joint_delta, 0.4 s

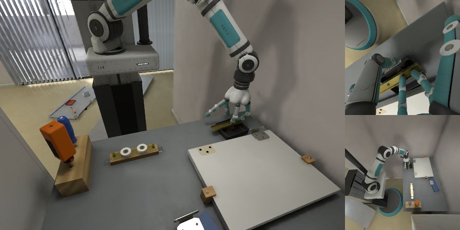R joints -52 52 83 0 44 47, 442 485 49, 0 0 -100, 100 7 0, 42, tips 0 -29 147, 112 -36 129, 17 24 146, -17 23 146, -113 -37 129. Torso joints 774. Camera 923 31 493, -76 26 -59, 31 95 1

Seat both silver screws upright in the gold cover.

R505484507500508495501t500500499i500500500m500500500r500501500l499500500
